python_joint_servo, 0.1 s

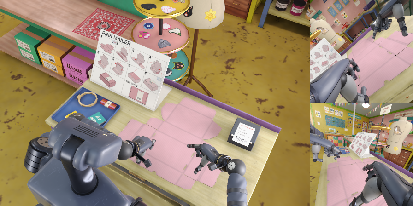R joints 33 48 -33 98 104 -61 -20, 499 -145 960, -23 53 -81, 66 70 27, 72, tips 15 -12 123, 16 106 124, 6 44 75, -10 40 66, -21 39 60. L joints 52 24 -76 134 16 -111 82, 404 33 953, 10 0 -99, -99 3 -10, 31, tips 16 -16 107, 16 -78 108, 6 -44 74, -10 -41 66, -21 -39 59. Torso joints 722. Base. Camera -199 -405 2190, 54 35 -76, 56 -83 1
right.servo_j([0.570, 0.830, -0.583, 1.711, 1.807, -1.058, -0.350])
right.gripper.move(0.072)
right.move_thumb(0.015, -0.012, 0.123)
right.move_index(0.016, 0.106, 0.124)
right.move_middle(0.006, 0.044, 0.075)
right.move_ring(-0.010, 0.040, 0.066)
right.move_little(-0.021, 0.039, 0.060)
left.servo_j([0.916, 0.427, -1.334, 2.345, 0.282, -1.934, 1.433])
left.gripper.move(0.031)
left.move_thumb(0.016, -0.016, 0.107)
left.move_index(0.016, -0.078, 0.108)
left.move_middle(0.006, -0.044, 0.074)
left.move_ring(-0.010, -0.041, 0.066)
left.move_little(-0.021, -0.039, 0.059)
torso.move(0.722)
base.move(0.000, 0.000, 0.000)

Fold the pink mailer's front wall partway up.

right.servo_j([0.703, 0.762, -0.691, 1.669, 1.745, -1.136, -0.461])
right.gripper.move(0.071)
right.move_ring(-0.011, 0.040, 0.066)
left.servo_j([0.914, 0.428, -1.335, 2.344, 0.280, -1.932, 1.434])
left.move_thumb(0.015, -0.016, 0.106)
left.move_index(0.015, -0.078, 0.107)
left.move_middle(0.006, -0.044, 0.075)
left.move_little(-0.022, -0.039, 0.060)
base.move(0.000, 0.000, -0.001)
